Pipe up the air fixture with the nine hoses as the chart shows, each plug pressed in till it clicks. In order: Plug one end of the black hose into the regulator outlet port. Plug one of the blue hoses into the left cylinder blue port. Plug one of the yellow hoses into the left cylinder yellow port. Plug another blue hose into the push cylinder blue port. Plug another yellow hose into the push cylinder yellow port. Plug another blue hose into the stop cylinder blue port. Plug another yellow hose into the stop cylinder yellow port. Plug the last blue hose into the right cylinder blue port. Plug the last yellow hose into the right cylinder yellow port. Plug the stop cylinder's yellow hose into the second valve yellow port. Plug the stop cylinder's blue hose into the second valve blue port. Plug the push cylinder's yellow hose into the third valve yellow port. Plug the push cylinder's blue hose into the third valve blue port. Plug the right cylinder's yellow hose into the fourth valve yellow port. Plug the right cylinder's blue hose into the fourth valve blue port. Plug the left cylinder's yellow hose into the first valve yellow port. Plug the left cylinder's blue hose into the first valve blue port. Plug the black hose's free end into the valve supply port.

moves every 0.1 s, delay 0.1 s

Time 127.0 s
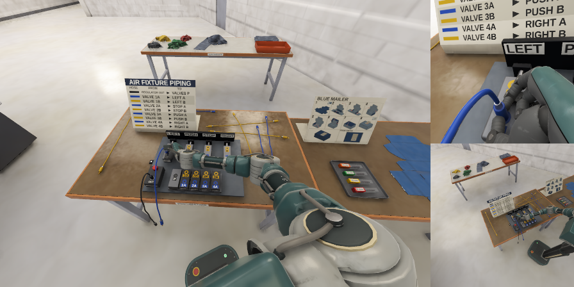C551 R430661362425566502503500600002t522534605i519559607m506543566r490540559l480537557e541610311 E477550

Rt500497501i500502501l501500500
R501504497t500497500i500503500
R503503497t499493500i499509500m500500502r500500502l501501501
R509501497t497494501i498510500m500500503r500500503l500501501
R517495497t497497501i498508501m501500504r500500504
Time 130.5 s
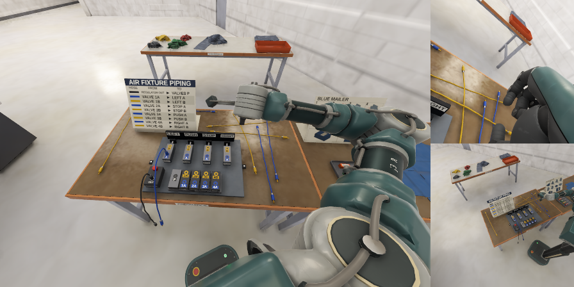C551 R525591358511597523517475596015t517526606i517568608m506543574r490540566l479539559e597560306 E477550

R499500499e497520499
Re497521498
Re496522498
Re495524498
Re492526498
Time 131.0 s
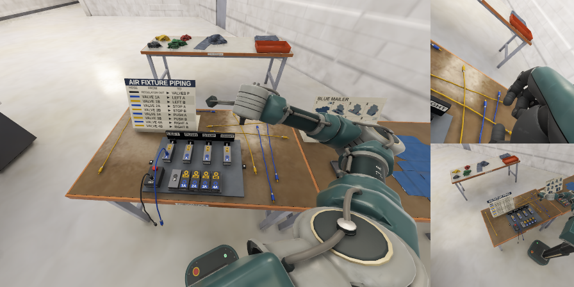C551 R525591358510597523517476596015t517526606i517568608m506543574r490540566l479539559e595571306 E477550

Re490528498
Re488530497
Re485532497
R499500499500500499500e482533496
Re478534496
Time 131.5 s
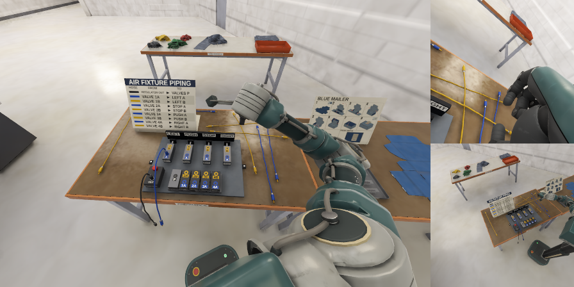C551 R525591358510597523517476596015t517526606i517568608m506543574r490540566l479539559e588586305 E477550

Re478533495
Re485522496
hold
hold
hold
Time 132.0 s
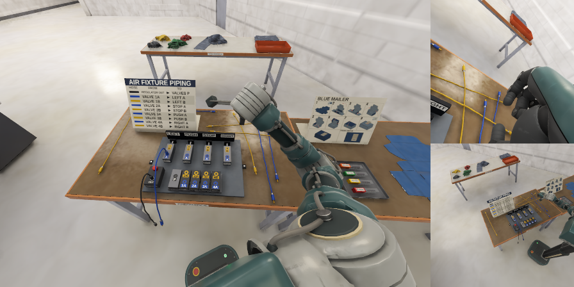C551 R525591358511597523517476596015t517526606i517568608m506543574r490540566l479539559e579600304 E477550

R499499498 B500502500
B501505499
B503509498
B504512496
B504516496
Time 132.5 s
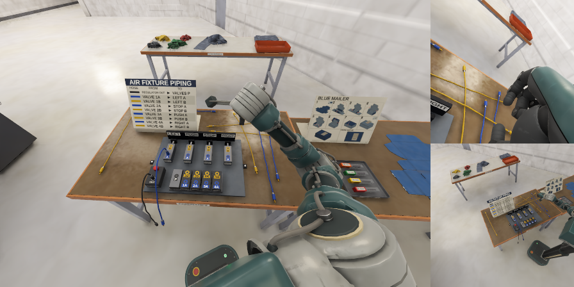C551 R524591358511597523517476596015t517526606i517568608m506543574r490540566l479539559e579599304 E477550

B505520495
B506523494
B508526493
B509529493
B509533492
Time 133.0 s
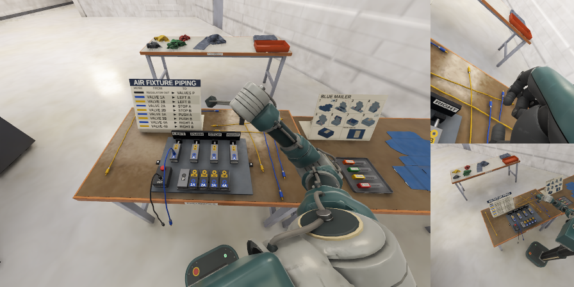C551 R525591358511597523517476596015t517526606i517568608m506543574r490540566l479539559e580599305 E477550

B510536491
B511539490
B512542489
B513545488
B514548488
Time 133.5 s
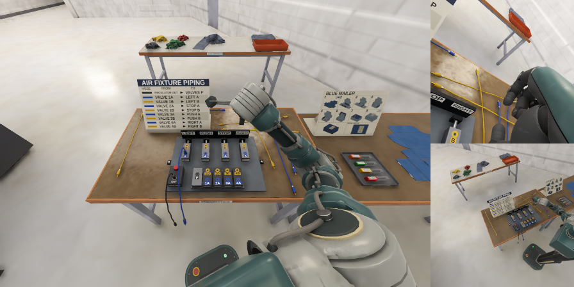C551 R525591358511597523517476596015t517526606i517568608m506543574r490540566l479539559e580599305 E477550

B514551487
B515553486
B516556486
B516558486
B517560485
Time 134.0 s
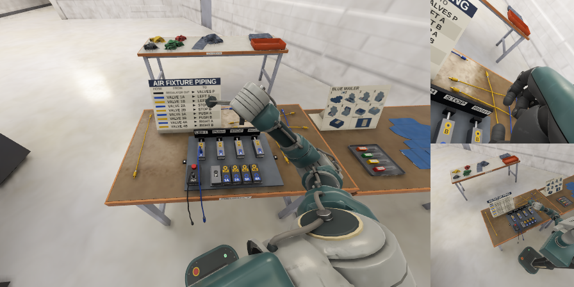C551 R525591358511597523517476596015t517526606i517568608m506543574r490540566l479539559e581599305 E477550

B518562484
B519564483
B519565483
B519567483
B519569483
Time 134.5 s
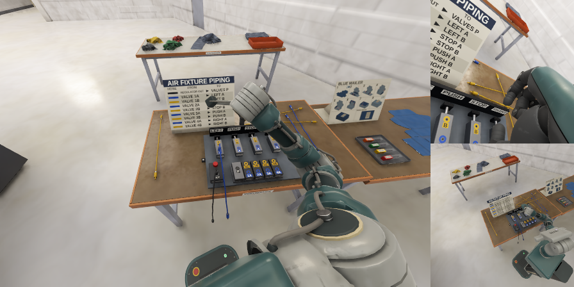C551 R525591358511597523517476596015t517526606i517568608m506543574r490540566l479539559e582599305 E477550

B520570482
B521571482
B521572481
B521572481
B521573481
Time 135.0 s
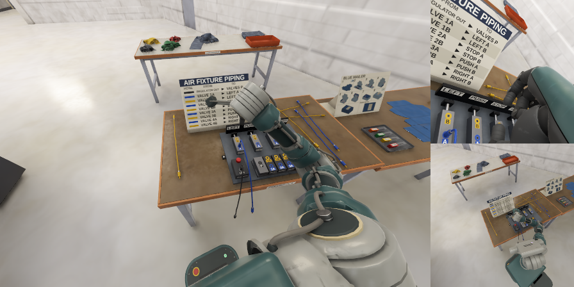C551 R525591358511597523517476596015t517526606i517568608m506543574r490540566l479539559e582599305 E477550

B522573482
B522574481
B521574481
B521574481
B521573482
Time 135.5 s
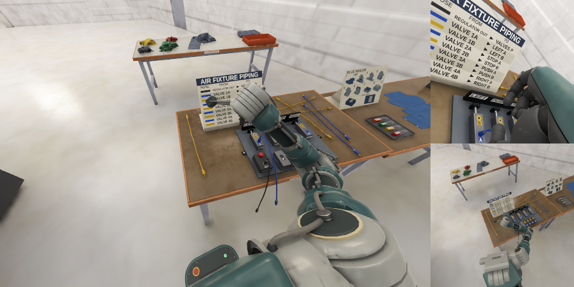C551 R525591358511597523517476596015t517526606i517568608m506543574r490540566l479539559e582599305 E477550

B521572481
B521572481
B521571482
B520570482
B520569482
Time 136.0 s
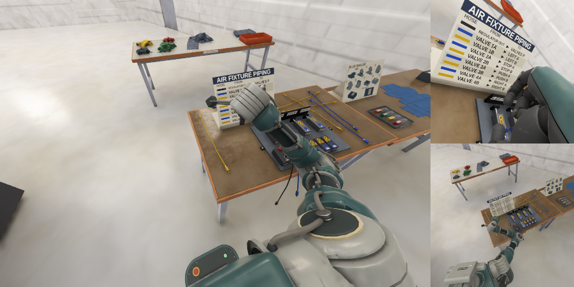C551 R525591358511597523517476596015t517526606i517568608m506543574r490540566l479539559e582599305 E477550

B520568483
B519566483
B518565484
B518563484
B518561485
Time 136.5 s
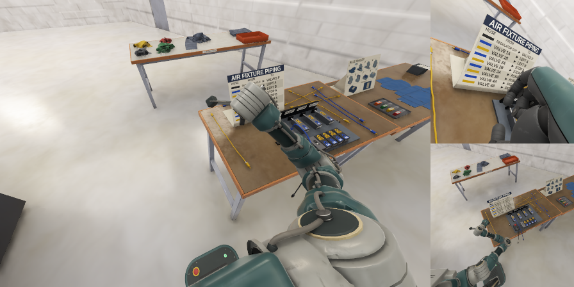C551 R525591358511597523517476596015t517526606i517568608m506543574r490540566l479539559e582599305 E477550

B517558485
B516556485
B515554486
B515552487
B514549488
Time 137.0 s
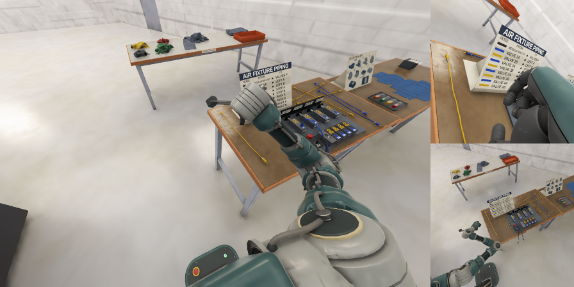C551 R525591358511597523517476596015t517526606i517568608m506543574r490540566l479539559e582599305 E477550

B513546488
B512543489
B511540489
B511537490
B510534491
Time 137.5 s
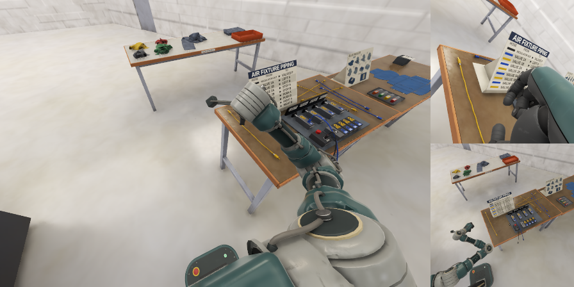C551 R525591358511597523517476596015t517526606i517568608m506543574r490540566l479539559e581599305 E477550

B509531492
B507528493
B506525494
B506521495
B505517496
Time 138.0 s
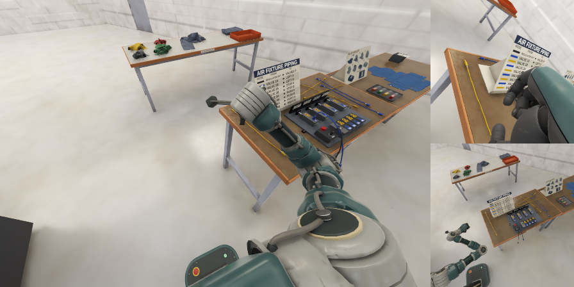C551 R525591358511597523517476596015t517526606i517568608m506543574r490540566l479539559e580599304 E477550

B504513497
B503510497
B502507498
hold
hold
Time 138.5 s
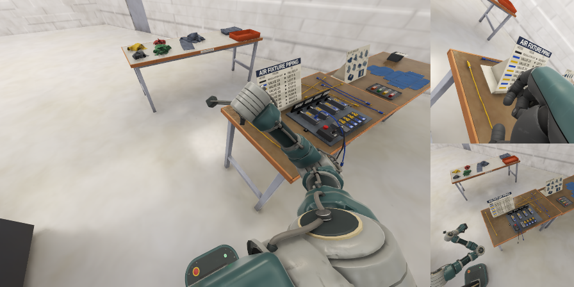C551 R525591358511597523517476596015t517526606i517568608m506543574r490540566l479539559e580599304 E477550

hold
hold
hold
hold
R517508506499502501500
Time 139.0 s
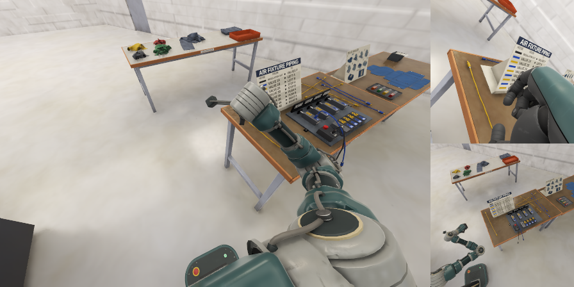C551 R525591358511597523517476596015t517526606i517568608m506543574r490540566l479539559e579599304 E477550

R537517514497504502500
R546521517497505502500
R544520517497505501500
R542520516497505501500
R542520517498505502500
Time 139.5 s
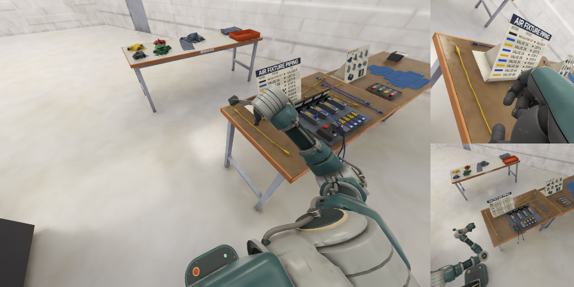C551 R544601367510598516524482595015t517526606i517568608m506543574r490540566l479539559e590599293 E477550

R543520517498505502500
R544520516497505501500
R543520516497505501500e510497488
R543520517498505502500
R543520517498505502500
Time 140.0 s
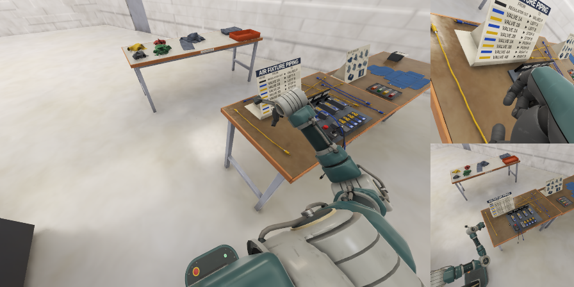C551 R568612377507599509534489594015t517526606i517568608m506543574r490540566l479539559e597598284 E477550

R543520517497505501500
R543520517497505501500
R542521516497505501500
R540525511496507499500
R535529506495509496500
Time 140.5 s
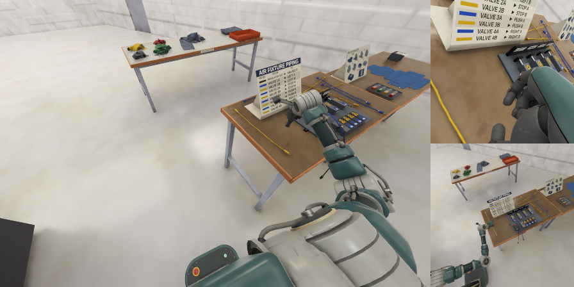C551 R591624386505600502543496590015t517526606i517568608m506543574r490540566l479539559e598597284 E477550

R523530497493510493500
R511530488491511490500
R504529483491512489500
R501529482491512488500
R500529483491511488500
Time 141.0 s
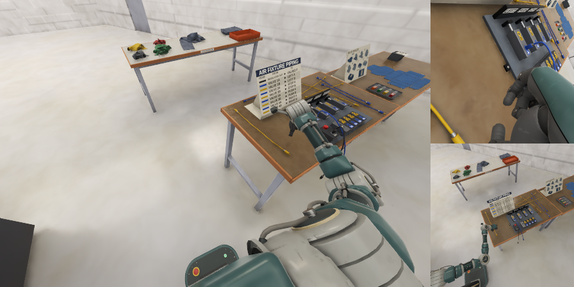C551 R601641382518597485560501580015t517526606i517568608m506543574r490540566l479539559e595599287 E477550

R501529484491511489500
R502530486490510489500
R503530487489509488500
R503530490488508488500
R502528492488507490500
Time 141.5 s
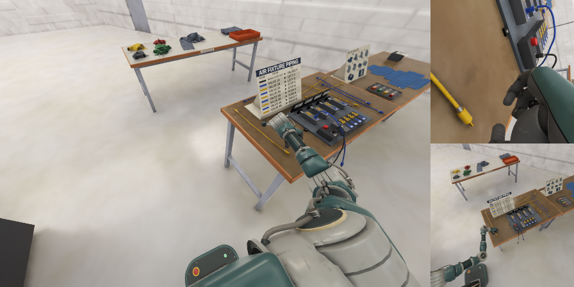C551 R603657374534586463574500567015t517526606i517568608m506543574r490540566l479539559e586605292 E477550

R501517495493504494500
R500505497498501497500
hold
hold
R500503500496498496500
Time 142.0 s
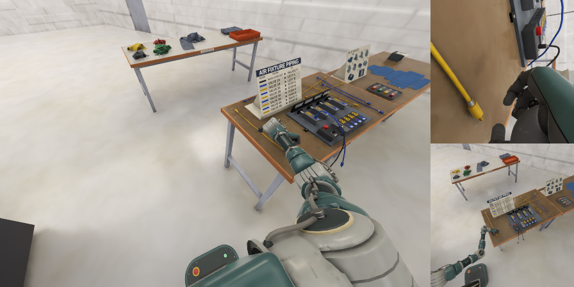C551 R604663373539580454577500564015t517526606i517568608m506543574r490540566l479539559e578606297 E477550

R500508502493496492500
R500515502492495492500
R501518500494495493500
R500512499497497495500
R500504498499499498500
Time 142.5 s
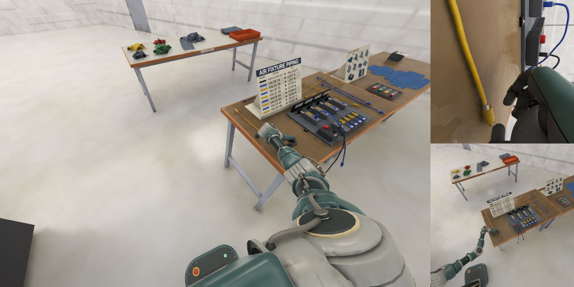C551 R605669373551569448572498569015t517526606i517568608m506543574r490540566l479539559e572607302 E477550

hold
hold
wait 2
R499498499
hold
R500498498
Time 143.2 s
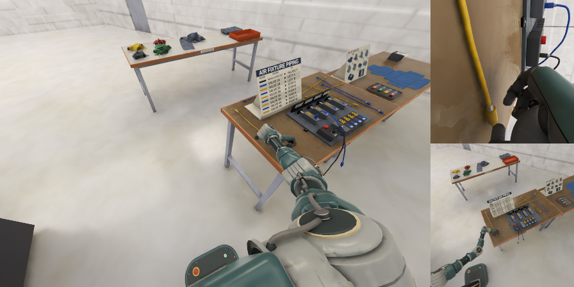C551 R605670374552568448572498569015t517526606i517568608m506543574r490540566l479539559e570607302 E477550

R500498498
hold
hold
R497504499
R495509499
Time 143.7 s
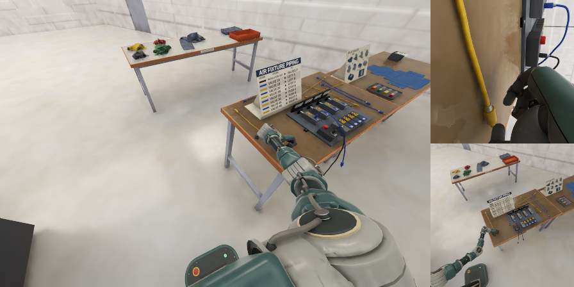C551 R605669374552568448572498569015t517526606i517568608m506543574r490540566l479539559e570607303 E477550

R496508499
R498504499
R500501498
hold
hold
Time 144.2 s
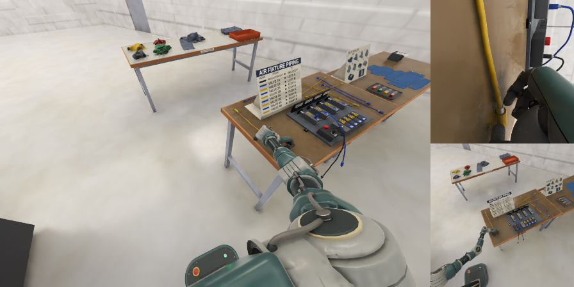C551 R604673374552568448572498569015t517526606i517568608m506543574r490540566l479539559e567608304 E477550

hold
R499499498t500505500i500495500
R499499498501500499500
Ri501495500
R499499499500500500500i501495500
Rt500501500i501495500
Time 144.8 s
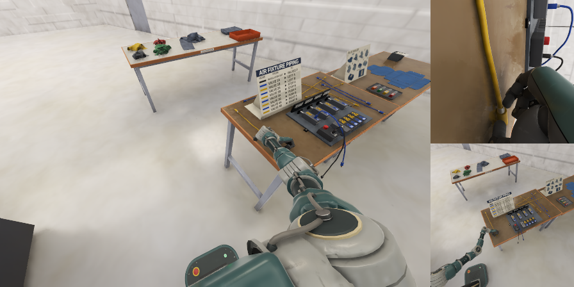C551 R604673374552568449572497569008t517530606i518563608m506543574r490540566l479539559e567608304 E477550

Rt500502500i500495500
Rt500503500i500495500
Rt500501500i500499500
Rt501509495i502491494m500500499r500500499l500500499
R500498497t503518489i504483488m500500497r500500497l500500498
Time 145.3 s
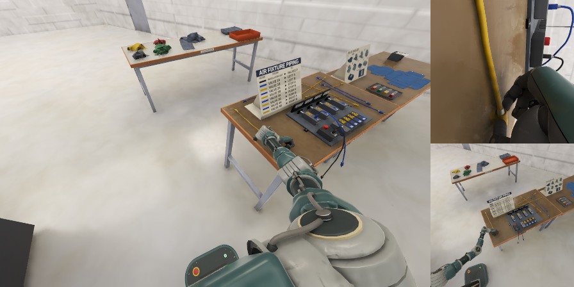C551 R604673374552568449572497569004t517532607i518559608m507543574r490540566l479539559e567608304 E477550

Rt503524484i505478483l501500497
R500497498i505479484m500500497r500500497
Rt503525483i505477483m500500497r500500497l501501497
Rt503525483m500500497
Rm500500497r500500497l500500498
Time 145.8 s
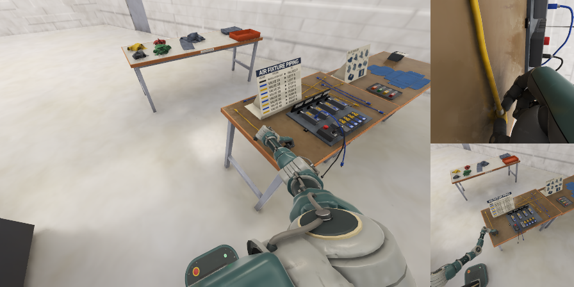C551 R604673374552568449572497569002t518533607i519558608m507543569r491540561l479540555e568608304 E477550

Rt503525482m500500497r499500497l500500498
Rl501498500
hold
Rm500500499
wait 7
R500489497501500501500
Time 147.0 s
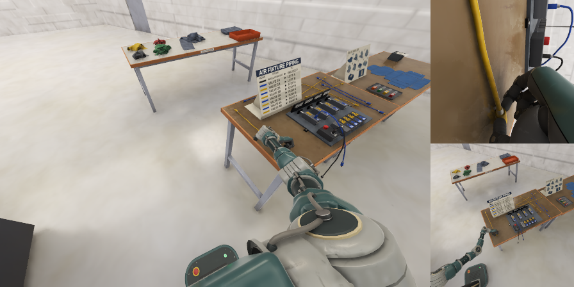C551 R604673374552568449572497569002t518533607i519558608m507543565r490540558l480538554e568608304 E477550

R500479496502500502500
R500469496505500500500
R499463498509500497500e523493489
R497463500512500494500e520493491
R496466501514500492500
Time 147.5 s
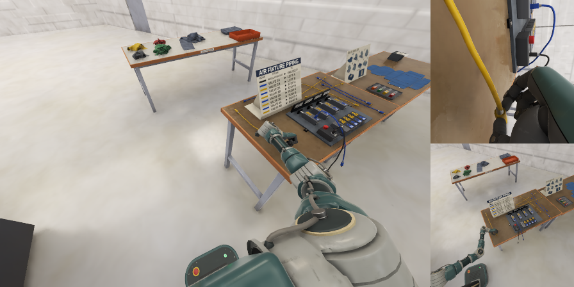C551 R604661373552572454572491569002t518533607i519558608m507543565r490540558l480538554e577607298 E477550

R496469502515501491500
R496470503515501491500
R496470503514500490500
R496471502514500490500
R497472504514501490500
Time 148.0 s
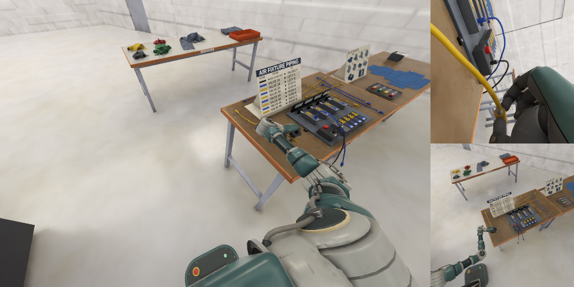C551 R603644376564573474568462562002t518533607i519558608m507543565r490540558l480538554e583605295 E477550

R499472506514502490500
R500473509514503489500
R501475510514503489500
R502476511513503489500
R503476511513503489500
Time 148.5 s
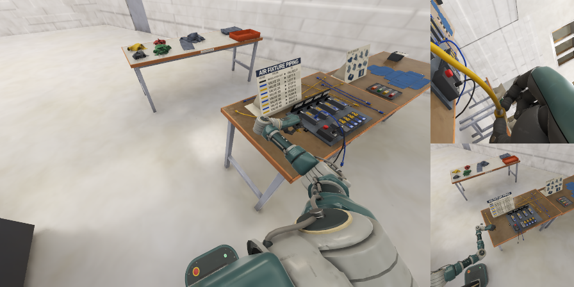C551 R603630381576564490561435546002t518533607i519558608m507543565r490540558l480538554e582604297 E477550

R503476512513503489500
R503477512513503488500
R503477512513503488500
R503477511513503489500
R503476511513503489500
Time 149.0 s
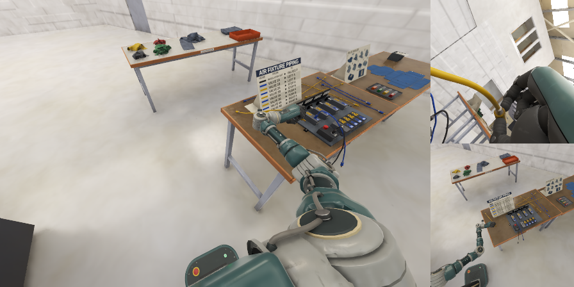C551 R605617389588548499547415524002t518533607i519558608m507543565r490540558l480538554e576602304 E477550

R503474511514503489500
R499469510514501491500
R495462508514497492500
R489457503512492495500e513488501
R485453499510489499500
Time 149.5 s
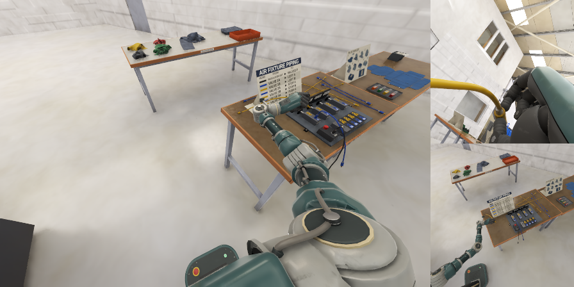C551 R606601396595531507531405500002t518534607i519558608m507543565r490540558l480538554e570597310 E477550

R483452496509486501500
R481453496508485502500
R476457495507485502500
R471461492506484502500
R464471489505484503500
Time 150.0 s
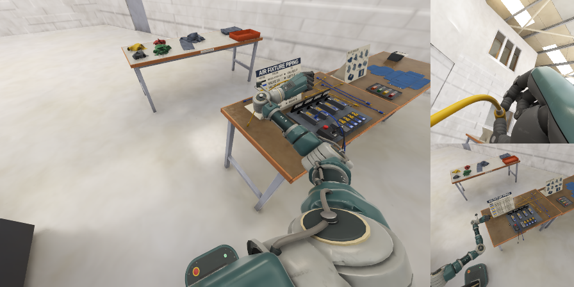C551 R596577396589530535534406493000t518535607i519556608m507543565r490540558l480538554e583592306 E477550

R458480486503484503500l500500501e509497494
R454489484501484502500e507499495
R463494486501487501500
R482498492
hold
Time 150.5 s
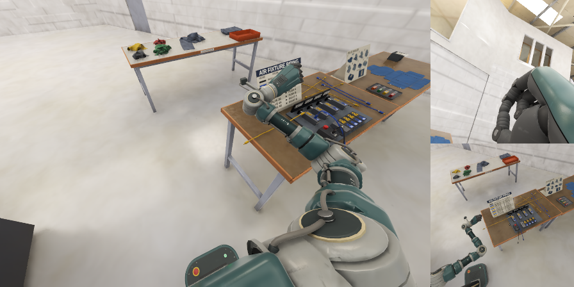C551 R575567390573531560540408499000t518541603i520551604m507543565r490540558l479538554e588591303 E477550

R500500499
R499499498
hold
hold
hold
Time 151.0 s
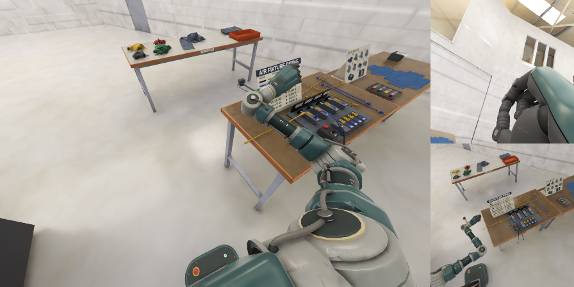C551 R574567390573531561540408499000t518541603i520551604m507543565r490540558l479538555e587591303 E477550

hold
hold
B500497499
B501492497
B502487495
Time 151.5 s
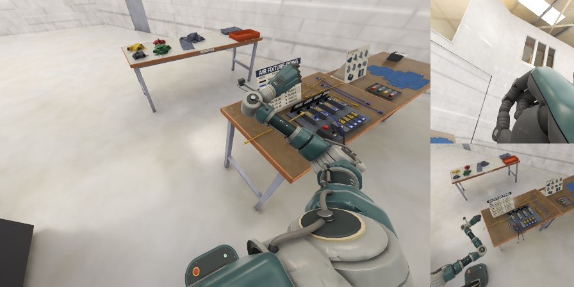C551 R574567390573531561540408499000t518541603i520551604m507543565r490540558l479538555e587591303 E477550

B503482493
B503477491
B504472489
B504468487
B505464485
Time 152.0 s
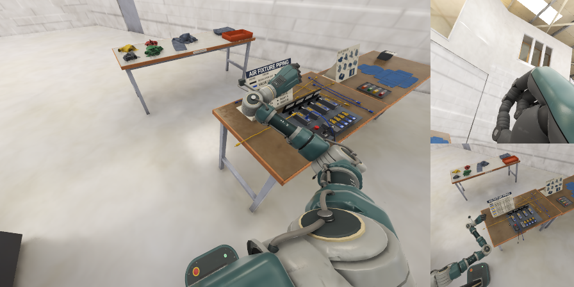C551 R574567390573531561540408499000t518541603i520551604m507543565r490540558l479538555e586591303 E477550

B505461484
B506458483
B506456483
B506454482
B506452481
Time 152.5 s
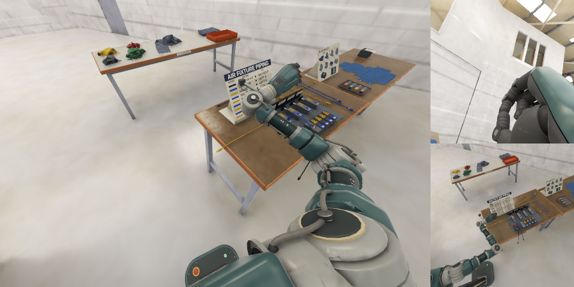C551 R574567390573531561540408499000t518541603i520551604m507543565r490540558l479538555e585591302 E477550

B506451480
B507451480
B507451480
B506452481
B506453482
